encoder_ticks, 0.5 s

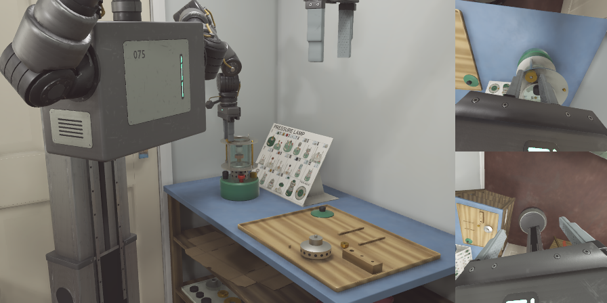R joints 140 -1 -129 69 -77 60 149, 555 -103 606, 0 0 -100, 0 -100 0, 110. L joints 62 136 -122 85 -39 23 97, -152 739 249, 0 0 -100, -80 60 0, 32. Torso joints 892. Base. Camera 832 -853 639, -51 83 -23, 85 52 -2
3639,2037,580,2832,1171,2728,3739,110,2757,3595,664,3016,1600,2313,3155,32,892,0,0,2048

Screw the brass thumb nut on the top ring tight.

3638,2036,579,2830,1172,2729,3738,110,2815,3617,707,3003,1507,2285,3448,24,892,0,0,2048
